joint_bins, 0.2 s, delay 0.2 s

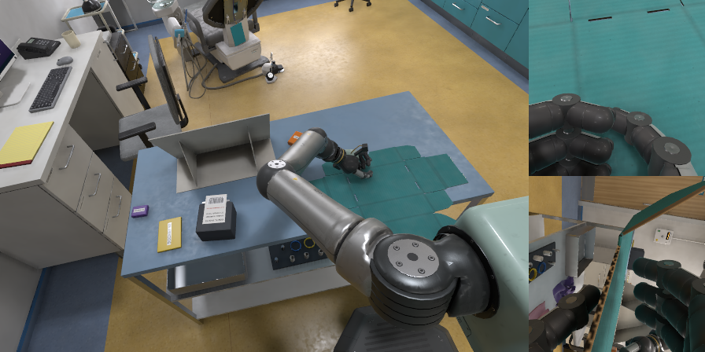R joints 52 65 -121 110 11 41 19, 276 -102 4, -1 99 -15, -22 14 96, 28, tips 0 -23 145, 23 22 146, 0 22 146, -23 23 147. L joints 74 32 -100 71 -41 36 121, 574 38 18, -14 -75 -65, -97 23 -7, 0, tips 0 -1 144, 23 -11 108, 0 -11 108, -23 -11 108. Torso joints 780. Base. Camera -44 410 893, 62 1 -78, -14 -98 -13

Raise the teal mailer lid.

136 137 130 140 120 125 129 60 128 128 128 128 128 128 128 128 128 128 128 128 128 128 128 128 128 128 128 15 128 128 128 128 128 128 128 128 128 128 128 128 128 128 128 128
